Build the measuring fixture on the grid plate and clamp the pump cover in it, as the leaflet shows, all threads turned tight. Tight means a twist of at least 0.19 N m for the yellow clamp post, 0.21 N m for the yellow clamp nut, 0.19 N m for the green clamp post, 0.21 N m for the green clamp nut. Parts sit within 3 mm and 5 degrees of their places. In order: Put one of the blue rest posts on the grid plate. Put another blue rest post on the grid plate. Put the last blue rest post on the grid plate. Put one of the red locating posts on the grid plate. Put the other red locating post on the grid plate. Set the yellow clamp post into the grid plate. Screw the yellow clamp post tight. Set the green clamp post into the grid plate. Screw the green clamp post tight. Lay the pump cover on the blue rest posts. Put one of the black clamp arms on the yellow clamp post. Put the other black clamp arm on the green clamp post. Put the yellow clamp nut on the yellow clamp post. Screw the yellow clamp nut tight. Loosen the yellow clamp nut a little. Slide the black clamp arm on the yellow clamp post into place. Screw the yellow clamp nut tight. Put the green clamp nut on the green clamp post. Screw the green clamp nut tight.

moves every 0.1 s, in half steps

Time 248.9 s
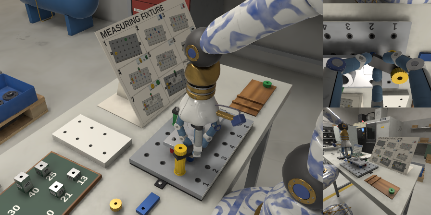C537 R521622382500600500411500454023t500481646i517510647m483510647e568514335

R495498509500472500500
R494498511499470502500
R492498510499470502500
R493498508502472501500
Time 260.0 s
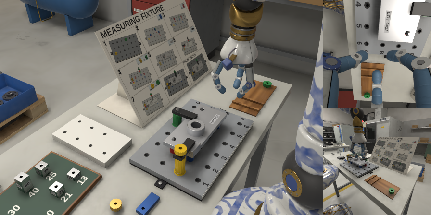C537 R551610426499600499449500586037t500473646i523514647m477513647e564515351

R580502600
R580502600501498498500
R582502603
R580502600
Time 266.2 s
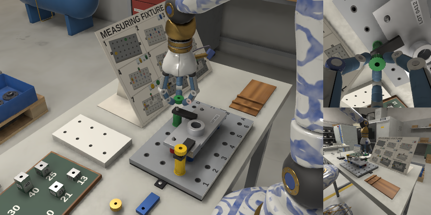C537 R512617422501600500492500400023t500480646i517510646m484509646e557519365

R498504499
hold
hold
hold
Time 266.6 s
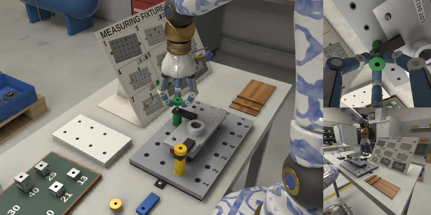C537 R512617422500600500492500400023t500480646i517510646m484509646e557520365

hold
R500500500
R502504501
R503506499
R503508499
R500508500
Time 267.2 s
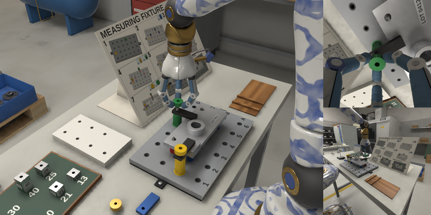C537 R512618422500600500492500400023t500480646i517510646m484509646e557520366

R500510500
R500510500
R500508500
R500506500
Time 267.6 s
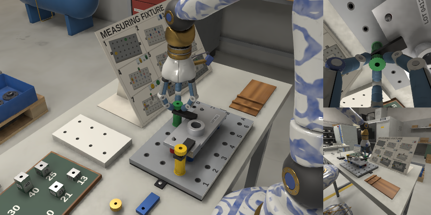C537 R512620421500600499492499400023t500481646i517510646m483509646e556520367

hold
R500500500
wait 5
R502500501500522500500
R502500501500548500500t500515493i481488488m520489489
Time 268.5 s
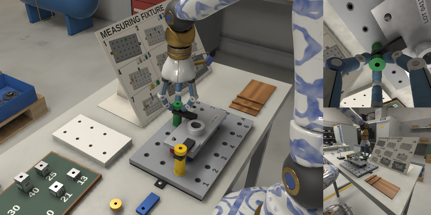C537 R512621421500600500486500401023t500481646i517510646m483509646e556520366

R500500500501576498500t500519490i476485484m525486484
R500500500501598498500t500520490i475485484
R500500500500610500500
R502500501500612500500m524485484
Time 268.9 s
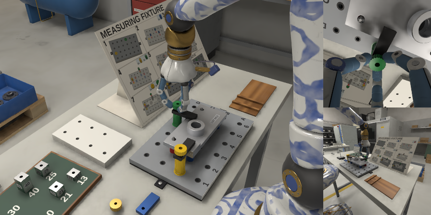C537 R512621421500600500428500430022t500481646i517509646m484509646e555520365

R502500501499612497500
R500500500498612499500
R500500500500612500500
R500500500501612498500
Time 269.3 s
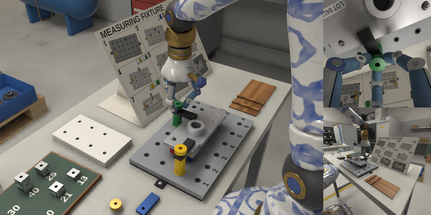C537 R512621421500600500400500505022t500481646i517510646m484509646e553520364

R500500500499612497500
R500500500498612499500
R500500500500612500500
R500500500500612500500
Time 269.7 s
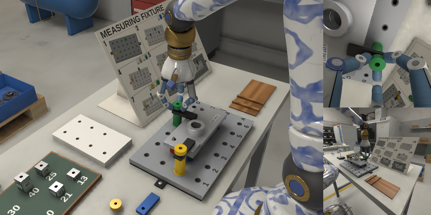C537 R512621421500600500436500577022t500481646i517509646m484509646e551520363

R499500502500612500500
R499500502501610498500
R499500502501610498500
R499500502500612500500
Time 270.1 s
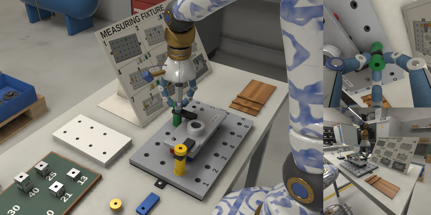C537 R512621421500600500502500600022t500481646i517509646m484509646e549520362

R499500502500612500500
R499500502501612498500
R499500502501612498500e499500497
R499500502502612501500
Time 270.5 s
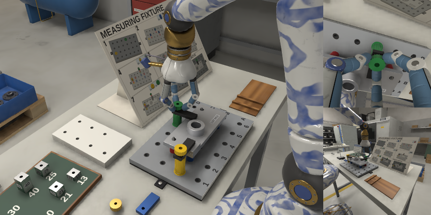C537 R512621421500600500581500558022t500481646i516509646m483509646e548520361

R499500502502612501500
R499500502501612498500
R499500502501612498500
R501500503500612500500
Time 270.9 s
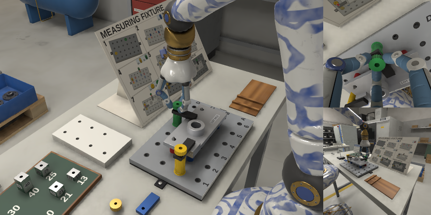C537 R512621421500600500598500481022t500481646i516510646m483509646e547520360

R501500503500612500500
R501500503501608498500
R501500503501582498500
R501500503501554498500e461506479
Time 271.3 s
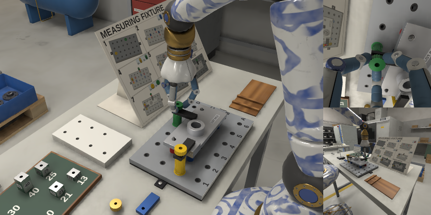C537 R512621421500600500560500420022t500481646i516510646m483509646e545520359

R501498503503536499500e440510465
R499498502503520499500
hold
hold
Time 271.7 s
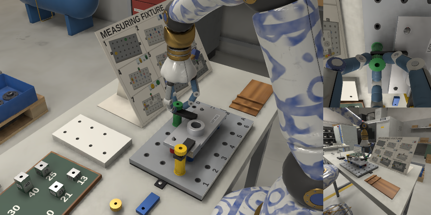C537 R512621421500600500545500411022t500481646i516510646m483509646e537521354

R500500500500500500500i477485484m526486484
hold
hold
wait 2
R501498503500496500500t500511494i486491492m515492492
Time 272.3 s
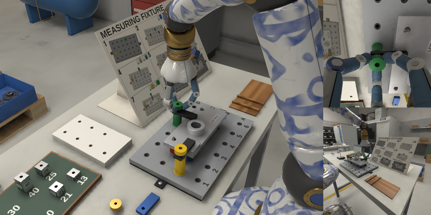C537 R512621421500600500545500411022t500481646i516510646m483509646e537521354

R501498503500492500500t500501500i499499500m502499500
R501498503500482500500t500499500i501500500m499500500
R501496503500472500500t500498500i501500500m499501500
R500496500500468500500t500498499i502500499m500501499
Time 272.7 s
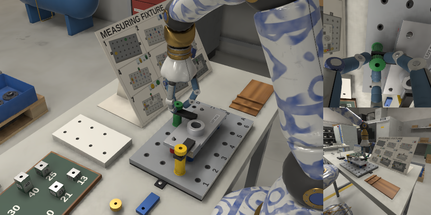C537 R512621422500600500558500419027t500479646i518511646m480510647e538521355

R500496500500462500500t500497500i502501500m500501499
R500498500500438500500t500496500i505502500m497503499
R500500500500410500500m496504499
R500500500500394500500t500497501i503501500m497503500
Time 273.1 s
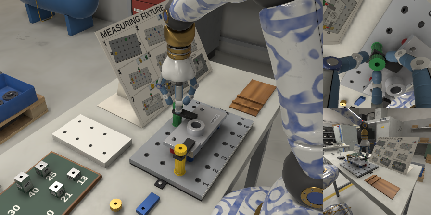C537 R512620422500600500591500458035t500475646i522513646m477513646e540521356

R500500500500392500500m499501500
R500500500500390500500
R501500498498392499500
R501498498498392499500
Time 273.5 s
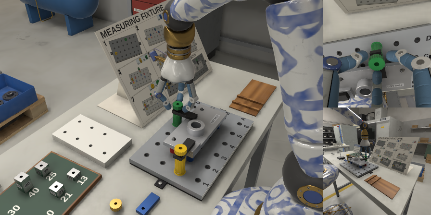C537 R512620421501600500593499536037t500474647i523513646m477514646e543520357

R500500500499390502500
R500500500499390502500
R502500501500392500500
R500500500500392500500
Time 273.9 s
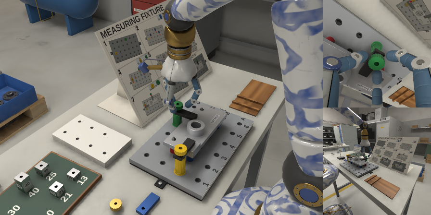C537 R512620421500600501539500592037t500474647i523513646m477514646e545520358

R500500500498392499500
R500500500498392499500
R500500500500392500500
R500500500499392502500
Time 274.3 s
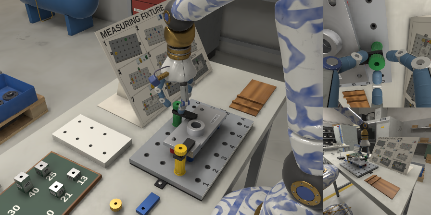C537 R512620421500600500461500592037t500474647i523513646m477514646e547520360

R500498500499392502500
R500500500500392500500
R500500500500392500500
R500500500500390500500
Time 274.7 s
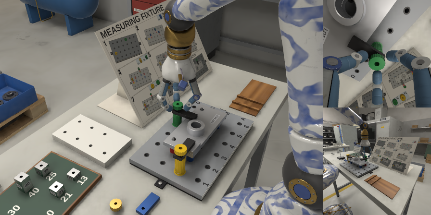C537 R512620421500600500407500537037t500474647i523513646m477514646e549519361

R500500500500392500500
R500500500500392500500
R500500500500392500500
R500500500500390500500
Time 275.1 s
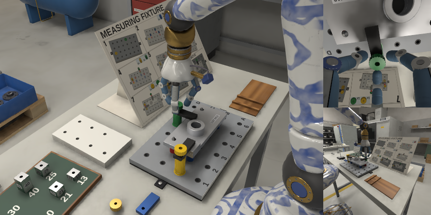C537 R512620421500600500409500459037t500474647i523513646m477514646e550519362

R500498500500390500500
R500498500499392502500
R500500500499392502500
R500500500500392500500
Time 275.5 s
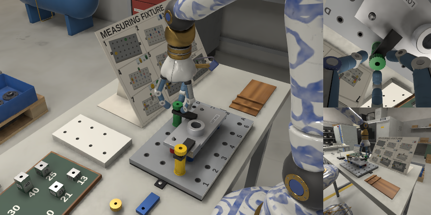C537 R512620421500600500457500410037t500474647i523513646m477514646e552519363

R500500500500396500500
R500500500500414500500
R502500501500438500500
R500500500500466500500
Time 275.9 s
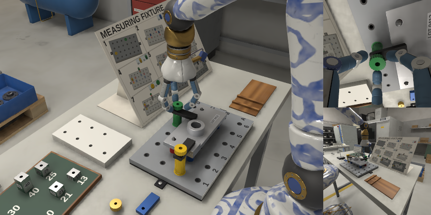C537 R512620422501600500522500402037t500474647i523513646m477514646e553520364

hold
hold
R500498500500504500500t500503500i498499500m502499500
R500498500500508500500t500506500i496498500m503498500
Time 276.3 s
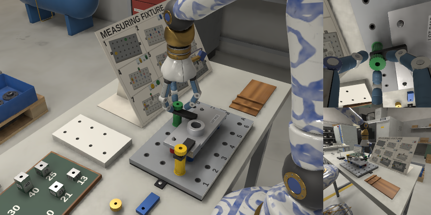C537 R512620422501600500522500402035t500475647i522513646m478513646e553520364

R500500500500520500500m503498501
R500500500500534500500t500506499i496498500m503498500
R500500500500556500500t500505500i496498500m504498500
R501500498500574500500t500501500i496498500m505497500
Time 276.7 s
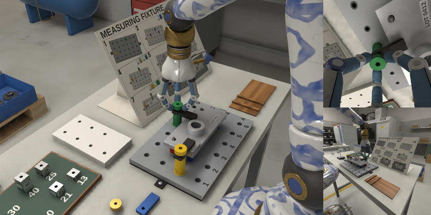C537 R512620422500600500490500400026t500481647i519511647m481511647e552520364

R501500498500590500500t500499500i501500500
R500500500500604500500t500506498i494497498m504497498
R500500500501610498500t500515493i484492492m514492492
R500500500501610498500t500523489i475487485m522486485
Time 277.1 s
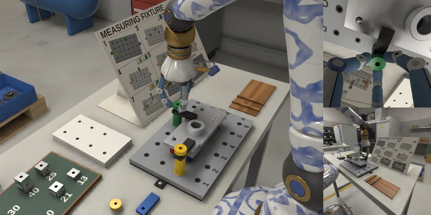C537 R512620421500600500425500434023t500481647i518510647m483511646e551519362

R500500500500608500500t500523487i473485482m524484483
R500498500500610500500i474485483
R500498500500610500500t500522488m523485484
R498498499500610500500
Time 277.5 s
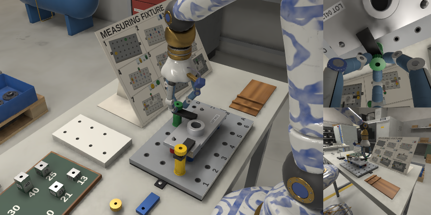C537 R512621421500600500400500509022t500482646i517510646m484510646e550519361

R497498501500610500500
R499498502500610500500
R499498502500610500500
R499498502500610500500
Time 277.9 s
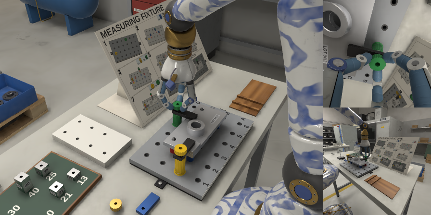C537 R512621421500600500438500578022t500482646i517510646m484510646e548520361

R499498502500610500500
R499498502501612498500
R499498502501610498500
R499498502502610501500
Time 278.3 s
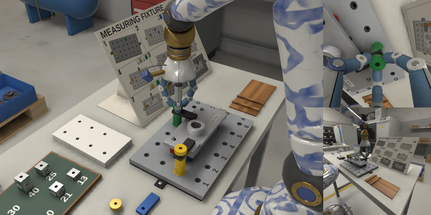C537 R512621421500600500513500599022t500482646i517510646m484510646e546520360

R499498502502610501500
R501498503500610500500
R501498503501612498500i476484483m523484484
R501498503501612498500
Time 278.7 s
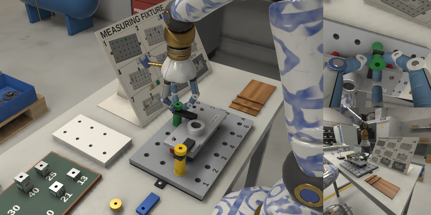C537 R512621421500600500581500558022t500482646i517509646m483510646e544520358

R501498503503610499500
R501496503502610501500
R501496503502610501500
R501496503500610500500
